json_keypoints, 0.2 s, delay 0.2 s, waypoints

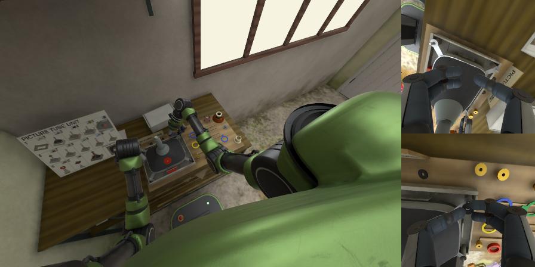R 580 -98 878, 0 0 -100, 19 -98 0, 8, tips 0 -13 129, 12 12 131, -12 12 131. L 480 146 952, 0 0 -100, 94 33 0, 19, tips 0 18 130, 12 -18 131, -12 -17 130. Base. Camera 96 -30 1640, 47 -23 -85, -43 -90 0
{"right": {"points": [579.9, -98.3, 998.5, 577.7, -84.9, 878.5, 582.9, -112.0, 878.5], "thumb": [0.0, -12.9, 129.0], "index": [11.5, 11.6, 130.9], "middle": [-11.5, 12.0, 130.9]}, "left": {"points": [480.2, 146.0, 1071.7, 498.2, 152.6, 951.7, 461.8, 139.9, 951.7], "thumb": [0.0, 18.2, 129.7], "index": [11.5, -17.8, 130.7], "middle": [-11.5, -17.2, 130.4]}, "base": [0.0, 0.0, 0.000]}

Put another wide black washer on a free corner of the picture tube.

{"right": {"points": [580.5, -99.3, 996.7, 578.3, -89.2, 876.8, 582.0, -108.9, 876.7], "thumb": [0.0, -10.8, 127.6], "index": [11.5, 9.7, 130.3], "middle": [-11.5, 10.2, 130.4]}, "left": {"points": [480.4, 146.2, 1071.0, 498.6, 152.8, 951.0, 462.0, 140.1, 951.0], "thumb": [0.0, 18.4, 129.8], "index": [11.5, -17.9, 130.6], "middle": [-11.5, -17.4, 130.5]}, "base": [-0.1, -0.5, 0.000]}
